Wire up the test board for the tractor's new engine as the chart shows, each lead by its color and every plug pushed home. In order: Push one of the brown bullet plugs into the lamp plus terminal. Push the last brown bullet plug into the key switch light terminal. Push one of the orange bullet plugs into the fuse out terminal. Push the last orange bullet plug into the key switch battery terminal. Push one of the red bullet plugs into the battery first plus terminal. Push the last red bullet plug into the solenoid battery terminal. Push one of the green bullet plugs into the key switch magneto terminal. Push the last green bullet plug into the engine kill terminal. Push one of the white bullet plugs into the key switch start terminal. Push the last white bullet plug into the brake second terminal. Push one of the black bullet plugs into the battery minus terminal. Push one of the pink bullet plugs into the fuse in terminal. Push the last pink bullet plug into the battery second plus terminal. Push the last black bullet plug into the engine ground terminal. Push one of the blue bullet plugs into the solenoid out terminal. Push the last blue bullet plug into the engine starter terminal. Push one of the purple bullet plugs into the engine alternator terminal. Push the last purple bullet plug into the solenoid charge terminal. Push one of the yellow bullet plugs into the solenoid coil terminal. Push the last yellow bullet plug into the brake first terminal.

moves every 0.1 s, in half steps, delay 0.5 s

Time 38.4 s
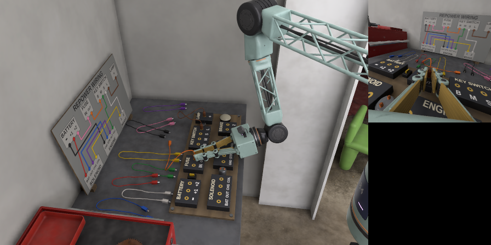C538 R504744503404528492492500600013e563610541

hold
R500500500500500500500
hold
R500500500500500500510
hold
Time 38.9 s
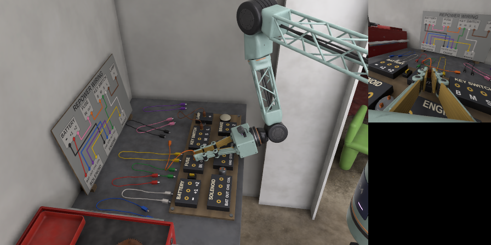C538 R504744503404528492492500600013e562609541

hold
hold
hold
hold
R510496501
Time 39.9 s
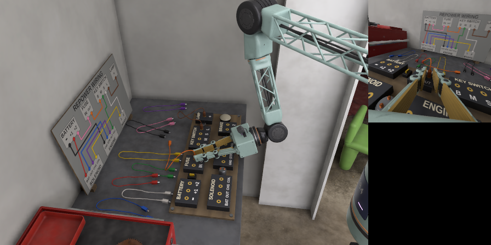C538 R504744503404529492492500600023e562609541

R500428502522486483500
R492438503526482481506
R492448503532478478500
R491460507535476474500
R479470511541474471500
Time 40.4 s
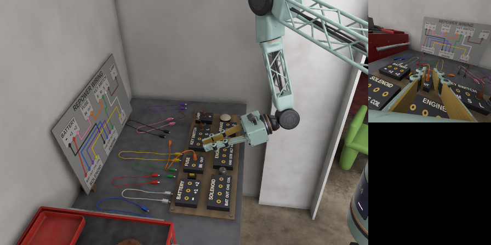C538 R515728504406533493491496600023e573593545

R470476516547470468500
R451484524550468466500
R434492534552466465500
R417498544552466465500
R404502554552468465500
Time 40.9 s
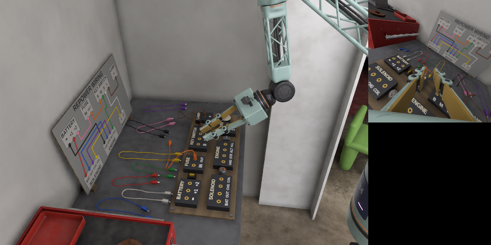C538 R513715505414550489473474593029e573557533

R398504555552470465500
R396506555550472464500
R407512548548474460500
R422522540543476457500
R445542527537476453500
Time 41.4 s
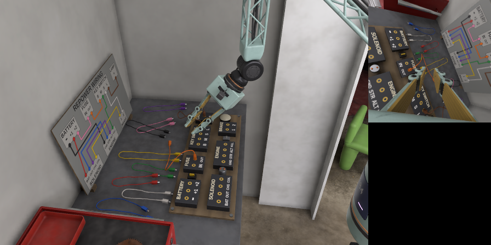C538 R496712514437578496434450556029e563531508

R462558517530474448500
R466572522523484453500
R480590515515488458500
R493594507513492470500
R494570503508496487500
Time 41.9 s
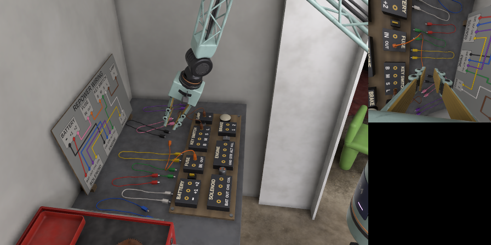C538 R474718526466593516408464515029e545530486

R498538500506498497500
R500516502
hold
hold
R498510514
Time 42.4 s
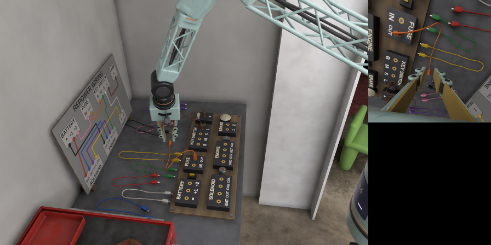C538 R470740528499597525400500498029e525554478

R497520529502502500500
R498534536
R496542531500504500500
R498540518
R499532508502500502500
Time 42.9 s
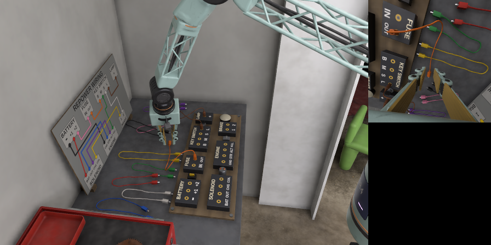C538 R470743529499596527400500497029e522559478

R498514502
hold
hold
R500502500500500500490
R500502500500500500490
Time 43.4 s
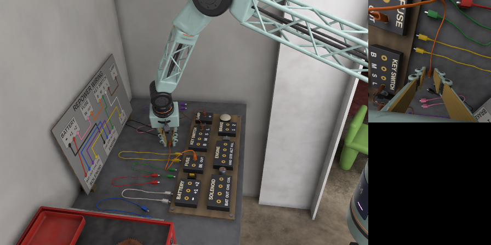C538 R469752536501596527400501500029e521568483

R500502502500500500490
hold
R500500500500500500480
hold
hold
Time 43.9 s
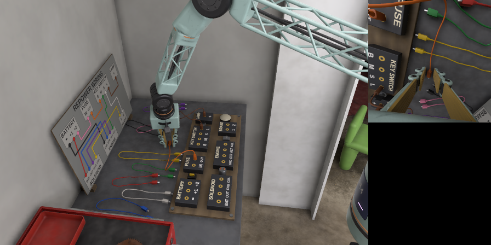C538 R469753536500596528400500499029e520570483

hold
hold
hold
R500470500
R500436500500502504500
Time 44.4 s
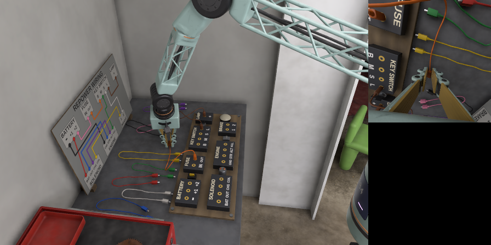C538 R469753536500596528400500499014e520570483

R502400500497506512500
R502384500495510525500
R506386499490514533500
R510396497485518542500
R522418495479524547500
R541436489472526550500
R564462480466530550500
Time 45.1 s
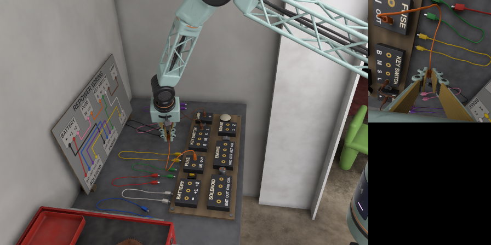C538 R469741536495596529400495501014e525558482

R581482472459530547500
R589490473453532544500
R592496475448532540500
R586500478446532539500
R578502482444530539500
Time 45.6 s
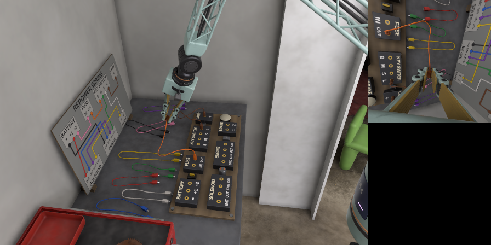C538 R473714536464591520411460523014e545531488

R563510486444528539500
R547520490447528541500
R529534492448524539500
R518542496454520538500
R512552501458516535500
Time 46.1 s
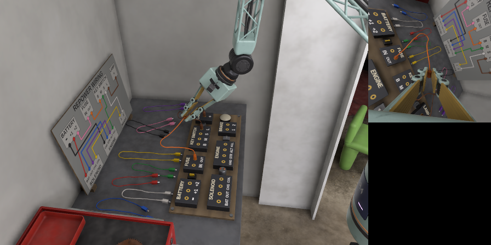C538 R496711530435575504446449567014e565531510

R508562501463514531500
R504570502469512526500
R502570500474510521500
R502564500486508514500
R502548500493504507500
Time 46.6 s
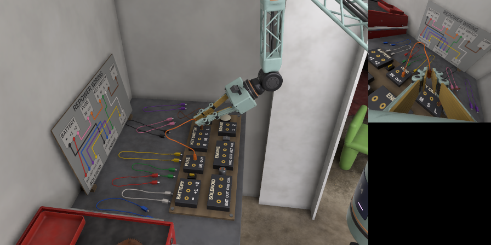C538 R507715527415553495477473593014e578556536

R502524500
R502506500
hold
hold
hold
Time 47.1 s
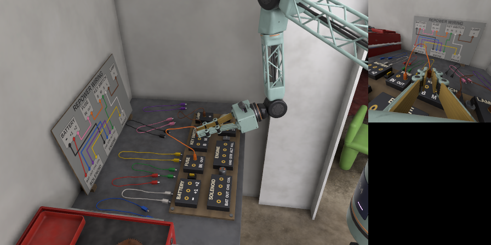C538 R508733527404528492491499600014e581593549

hold
R500508500
R500516498
R500520498
R500520500
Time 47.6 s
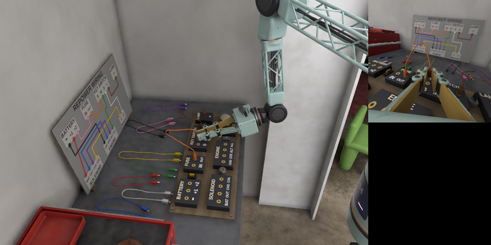C538 R508736527404528492492500600014e580596550

R500518500
R500514500
R500512500
R500512500502502498500
R498514502
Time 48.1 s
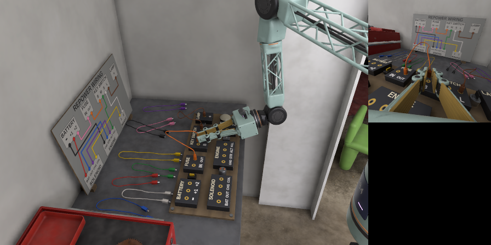C538 R508740527404527492492500600014e580599550

R498516502502500496500
R498518502500500496500
R498516502
R498512500502502496500
hold
